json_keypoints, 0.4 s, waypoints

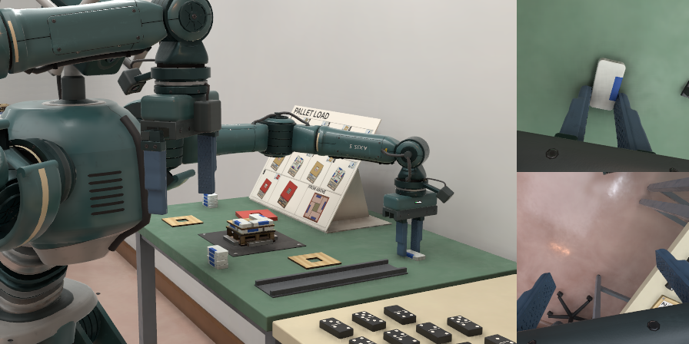R 353 -221 272, 0 0 -100, 0 100 0, 110. L 480 523 15, 0 0 -100, -61 -80 0, 26. Base. Camera 775 -974 456, -39 90 -18, 92 39 0
{"right": {"points": [353.2, -220.9, 392.2, 353.2, -285.8, 272.2, 353.2, -155.8, 272.2]}, "left": {"points": [479.8, 523.8, 134.5, 465.7, 504.9, 14.6, 493.7, 541.7, 14.4]}, "base": [0.0, 0.0, 0.000]}

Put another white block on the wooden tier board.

{"left": {"points": [479.9, 523.7, 140.5, 468.9, 509.1, 20.6, 490.5, 537.4, 20.4]}, "base": [-0.2, 0.0, 0.000]}
